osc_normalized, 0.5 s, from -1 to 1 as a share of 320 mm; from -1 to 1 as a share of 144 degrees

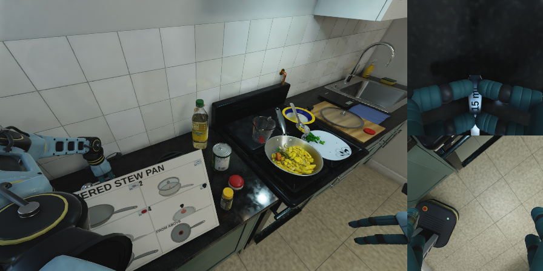R 499 -259 193, 16 8 -98, 43 -90 -1, 112, tips 18 -71 128, 19 71 128, -19 71 129, -19 -71 128. L 259 656 0, -1 0 -100, -32 -95 0, 2, tips 19 9 109, 19 -9 109, -19 -7 105, -19 8 105. Base. Head 33 41. Camera 123 46 659, 63 41 -66, 54 -84 0

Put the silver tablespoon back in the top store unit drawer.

[0.000, 0.001, 0.000, 0.000, 0.000, 0.000, -1.00, 0.000, 0.000, 0.000, 0.000, 0.000, 0.000, 0.000, 0.000, 0.000, 0.000, 0.000, 0.000, 0.000, 0.002, -0.002, 0.000, 0.000, 0.000, 0.49, 0.000, 0.025, 0.001, 0.000, -0.033, 0.002, 0.000, -0.033, 0.002, 0.000, 0.029, 0.002, 0.000, 0.000, 0.000, 0.000, 0.000]
